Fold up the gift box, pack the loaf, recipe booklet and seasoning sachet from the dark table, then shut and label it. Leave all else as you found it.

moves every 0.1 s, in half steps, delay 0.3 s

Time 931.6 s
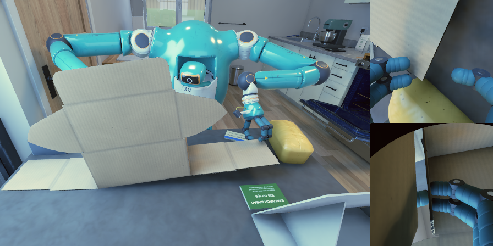C530 R434596364513571431598479497000t500490629i512505629m488505630e376533456 L574605399521581446472558577047t500532629i512468631m488469631e634549445

R519516500497500529500 L464386494497498510500e486450471
R518512498497500529500 L450372496495496517500e480446469
R511500494504500518500 L431368497492498524500e470448462
R505488490511502507500 L414374496491502529500
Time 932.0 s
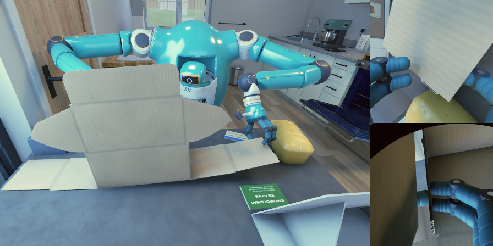C530 R436596365505572430599490497000t500490629i512505630m488506630e378538451 L571593390520579442472561574047t500532629i512468631m488469631e631542440

R500486489510502503500 L395390492494508532500
R501492496503500501500 L378406490497514535500
L366434488506522540500
L361464485513534542500e446516468
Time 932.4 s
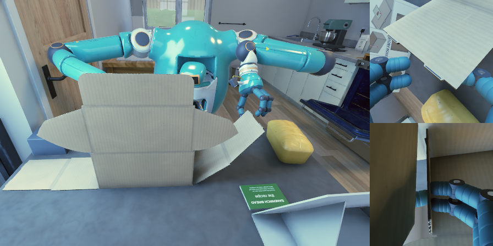C530 R438594364497576435600501496000t500490629i512505630m488505630e380539446 L551562389502577437460559570047t500532629i512468631m488469631e623532430

L368518481513552531500
L384564477507570519500
L432578482488576502500
L478566486467574490500
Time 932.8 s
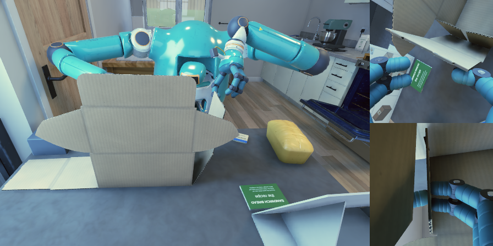C530 R438594364497575434600501497000t500490629i512505630m488505630e381539446 L524553386471578444462544581047t500532629i512468631m488469631e610535422

L498556488452574483500i500501500
L496550489444578479500e533508522
L487544488448578480500e520486510
L483538487459578480500
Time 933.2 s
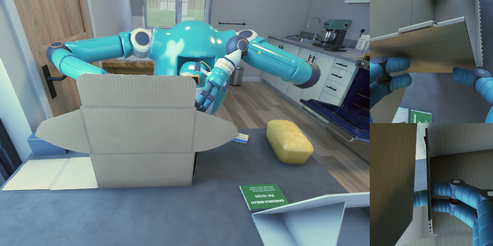C530 R438594364497575434600501497000t500490629i512505630m488505630e380539446 L511568382446573459511555583047t500532629i512468631m488469631e613546425

L480536486473578478500
L478534486486574473500
L477536489495572468500
L479548495502550453500
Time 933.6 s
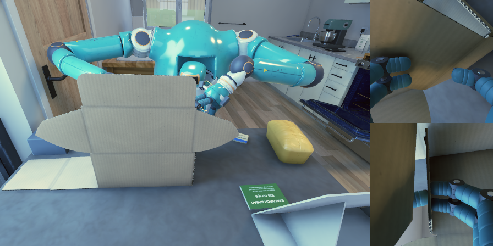C530 R438595364497575434600501497000t500490629i512505630m488505630e380539446 L508576380435570470559571540046t500532629i512469630m488469631e613543425

Rt500513491i500492496m500488491 L482560498506522439500
L487544500502504453500
L494520502499498479500
Li500499500
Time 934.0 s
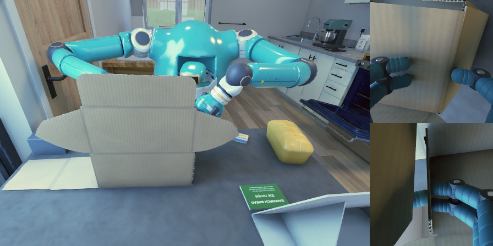C530 R438595364497575434600501497000t500490629i512505630m488505630e380539446 L504586379452587496587548508047t500533629i512469631m488469630e595536416

hold
L500504500501500497500t500499501i500501500m500501500
L495536498504500469500t500497500i500503499m500503499
L490574495505502435500
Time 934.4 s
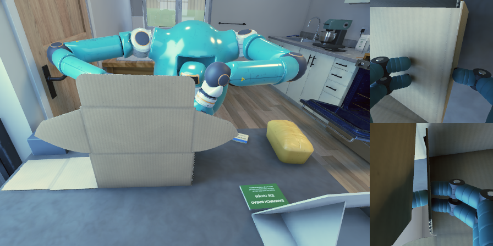C530 R438594364497575434600501497000t500490629i512505630m488505630e380539446 L504590379465594497593535508047t500533629i512469631m488469630e591535414

L492564496503502442500m500502500
L502534499500500470500i500502500
L513516500499498490500t500496499i500502500m500501501
L515512499501498496500t500494499i500504500m500504500
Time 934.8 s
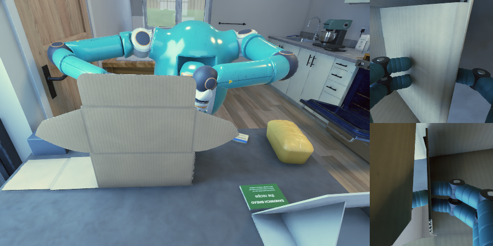C530 R438595364497575434600501497000t500490629i512505630m488505630e381539446 L503599378494600500600506508045t500533629i512471630m488471629e572533412

L511512500501500496500t500495499i500505500
L509512501t500496499m500504499
L511512500501500496500t500497499i500504499m500504499
L513512500t500497499i500504499m500504499
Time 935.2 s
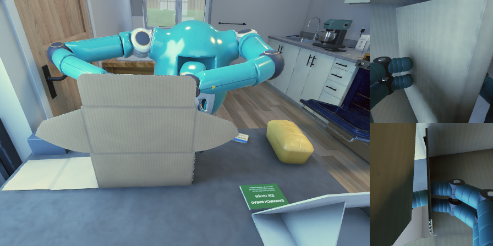C530 R438594364497575434600501497000t500490629i512505630m488505630e381539446 L506602378502600500600498509039t500528629i512473630m488472630e570534412

Lt500497500m500504500
Lt500496500i500504500m500504500
L502502499t500496500i500504500m500504500
Lt500495498i500505499m500505499
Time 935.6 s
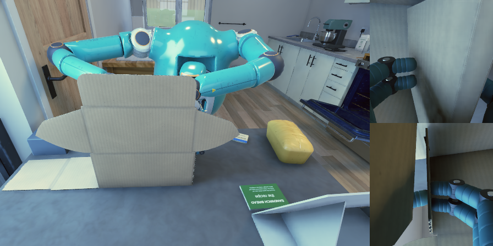C530 R438595364497575434600501497000t500490629i512505630m488505630e381539446 L508605378505600500600495508031t500524628i512477629m488477629e571535412

Lt500495498i500506499m500506499
R500500500 L500500500i500506499m500506499
Lt500495498i500507498m500507498
Lt500493498i500508498m500508498
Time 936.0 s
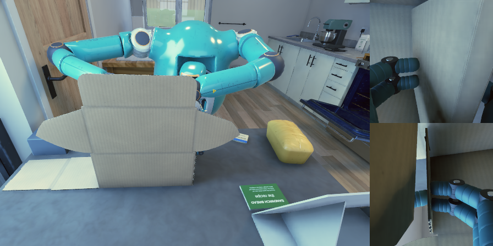C530 R438595364497575434600501497000t500490629i512505630m488505630e381539446 L508605378504600500600496508024t500520627i512480629m488479629e571535412

Lt500492497
Li500508497m500508497
Lt500491496i500509497m500509497
L502502499t500490495
L503502501501500496500i500510496m500510496
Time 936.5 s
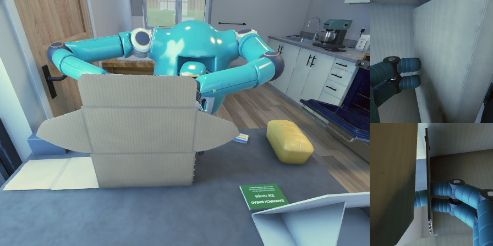C530 R438595364497575434600501497000t500490629i512505630m488505630e381539446 L508605378504600500600496508023t500520628i512481630m488480630e571535412

L504504501t500489495
L504504501500500500500
L504502501500500511500t500488494i500511495m500511495
L504500501498498520500
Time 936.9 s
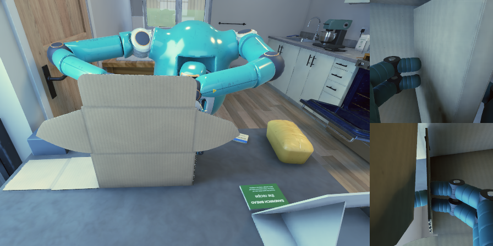C530 R438595364497575434600501497000t500490629i512505630m488505630e381540446 L508604378506600500600494508022t500520628i512481630m488481630e570534412

L502498499499498526500t500489494i500512494m500512494
L500496500497500529500
L500494500497500529500t500490496i500511495m500511495
L498494501498500524500
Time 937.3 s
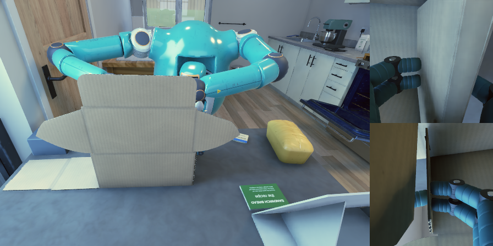C530 R438595364497575434600501497000t500490629i512505630m488505630e381539446 L508605378495600499599505509018t500517627i512483630m488482630e579537412

L497496499499500515500t500491497i500509496m500509496
L497500499501500502500t500491497i500507498m500507498
L496506501502500487500t500490496i500508497
L496512501502500476500m500508497
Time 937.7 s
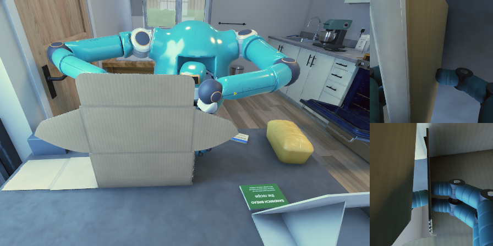C530 R438594364497575434600501497000t500490629i512506630m488505630e380539446 L508604378477597498597523508007t500513626i512489628m488489628e588540414

L496514501501500474500t500489495i500509496m500509496
L496520501503500473500
L496526501503500471500
L498528501503500473500
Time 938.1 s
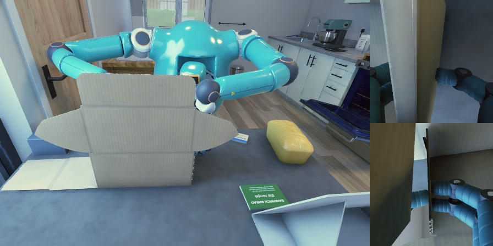C530 R438594364497575434600501496000t500490629i512506630m488505630e381539446 L508605378488599499599512508006t500512627i512490628m488490628e580538413

L498522501
hold
L501516502499500498500
hold
